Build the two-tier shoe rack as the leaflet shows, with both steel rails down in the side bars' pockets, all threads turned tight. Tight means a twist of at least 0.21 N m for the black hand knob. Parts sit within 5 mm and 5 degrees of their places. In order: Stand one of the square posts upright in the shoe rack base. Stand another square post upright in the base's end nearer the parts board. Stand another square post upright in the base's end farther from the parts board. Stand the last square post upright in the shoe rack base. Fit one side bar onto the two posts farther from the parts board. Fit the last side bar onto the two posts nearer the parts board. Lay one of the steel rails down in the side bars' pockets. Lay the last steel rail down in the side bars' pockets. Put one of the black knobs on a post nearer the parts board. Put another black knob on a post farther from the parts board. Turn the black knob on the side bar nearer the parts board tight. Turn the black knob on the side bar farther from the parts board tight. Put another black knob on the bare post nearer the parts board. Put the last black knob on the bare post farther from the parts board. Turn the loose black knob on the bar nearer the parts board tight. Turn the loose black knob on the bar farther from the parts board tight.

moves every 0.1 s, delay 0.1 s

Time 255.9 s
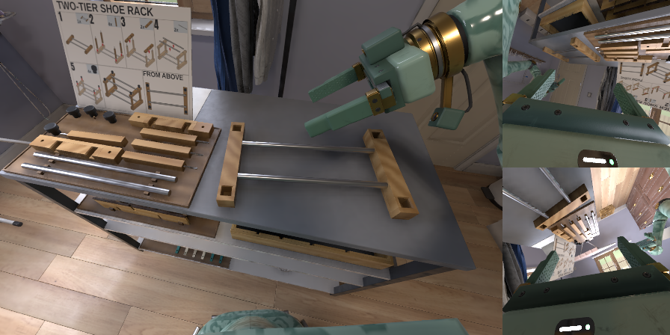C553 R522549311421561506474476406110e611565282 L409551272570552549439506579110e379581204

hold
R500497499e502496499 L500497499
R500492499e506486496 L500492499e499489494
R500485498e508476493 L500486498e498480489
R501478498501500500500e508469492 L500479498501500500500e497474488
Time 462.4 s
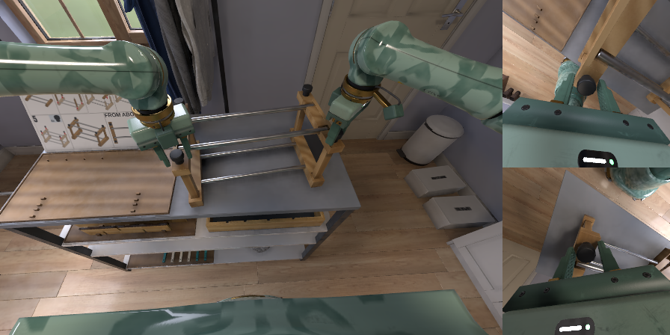C553 R555595342499600501446500416042e609547294 L456596324499600500578501563043e395522290

R500500499500486500500
L500500499500498500500
hold
hold
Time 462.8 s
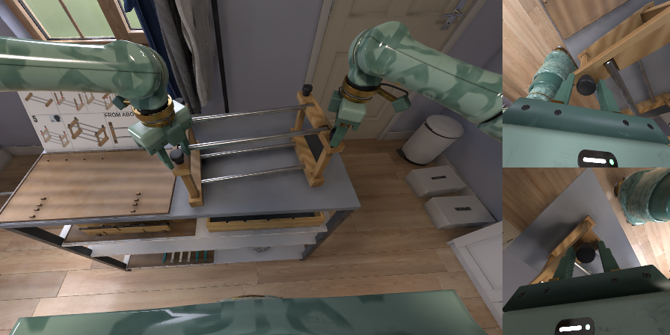C553 R555595342499600501466500406042e609548293 L456596324499600500562500579043e395521290

R500499499500525500477 L500499500500524500477
R500499499500549500500 L500499500500549499500
R500499500500561500500 L500499500501560499500
R500499500500562500500 L500499500501562500500
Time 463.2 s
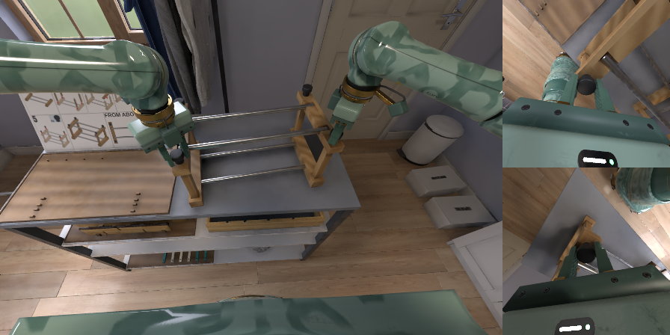C553 R555595342500600500429500430030e609545294 L456595324500600499590500545031e393525290

R500499500500562501500 L500499500501562500500
R500499500500562501500 L500499500501562500500
R500499499500562501500 L500499500501561500500
R500499499500562501500 L500499500501562500500
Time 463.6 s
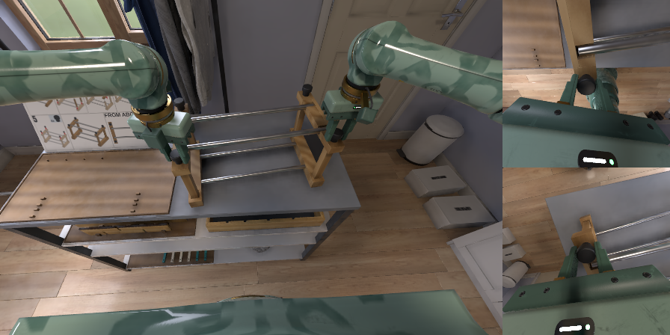C553 R555595342500600500401500512030e609540294 L456595325500600500591500458031e392531290

R500499499501561501500 L499500500501562500500
R499499499501562501500e500485500 L499500500502562501500
R499499499501562501500 L499500500502562501500
R500499500500562501500 L500499500502562501500
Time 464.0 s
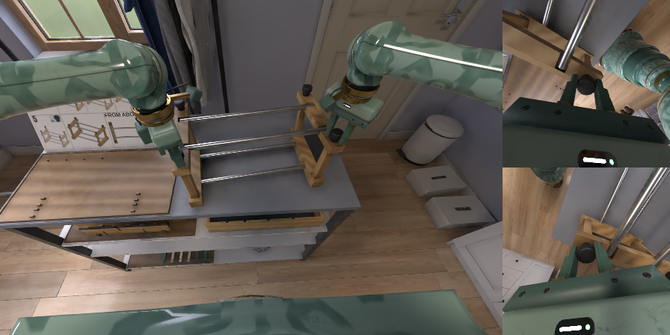C553 R555596342501600500447500585030e609535294 L456596325501600499524499403031e392538290

R500499500501562501500 L500499500502562500500e500518499
R500499500501562501500 L500499500502562500500
R500499499501562501500 L500499499502562500500
R500499499501562501500 L500500499502562500500
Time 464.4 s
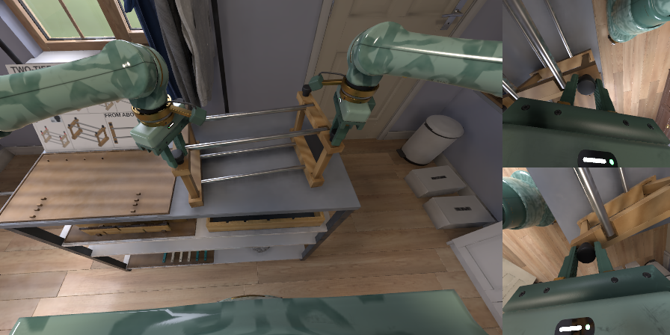C553 R555596342500600500534500594030e609530294 L456596325500600499439499421031e392544289

R500499499501561500500 L500500499501561500500
R501499499500562500500 L500500499501562500500
R501499499500563500500e496484500 L500500499501563500500e505519499
R500499499500562500500 L500500499501562500500
